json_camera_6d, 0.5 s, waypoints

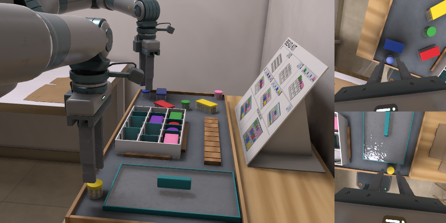R -146 114 733, -3 93 35, -10 35 -93, 45. L -76 -96 1325, -3 93 35, 41 33 -85, 45. Camera 1228, 4 -94 -35
{"right": {"position": [-0.146, 0.114, 0.733], "rotation": [0.994, 0.068, -0.083, -0.101, 0.349, -0.932], "gripper": 0.045}, "left": {"position": [-0.076, -0.096, 1.325], "rotation": [0.909, -0.117, 0.400, 0.415, 0.335, -0.846], "gripper": 0.045}}

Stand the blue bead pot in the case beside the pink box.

{"right": {"position": [-0.146, 0.114, 0.733], "rotation": [0.994, 0.068, -0.083, -0.101, 0.350, -0.931], "gripper": 0.045}, "left": {"position": [-0.077, -0.080, 1.333], "rotation": [0.909, -0.115, 0.400, 0.415, 0.336, -0.846], "gripper": 0.000}}
